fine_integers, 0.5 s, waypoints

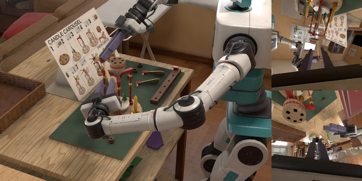R 535 208 325, 51 58 -64, -53 79 30, 11. L 506 281 252, 12 -99 1, 92 11 -38, 32. Base. Camera 119 1633 1109, 17 -83 -53, -98 -20 0
53505,20847,32505,-5280,22904,6462,1087,50639,28109,25249,8934,15106,-14080,3167,0,0,0

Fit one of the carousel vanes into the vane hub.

53691,18716,32428,-11413,20636,2737,697,50618,28114,25270,8950,15094,-14082,3167,-1,1,0
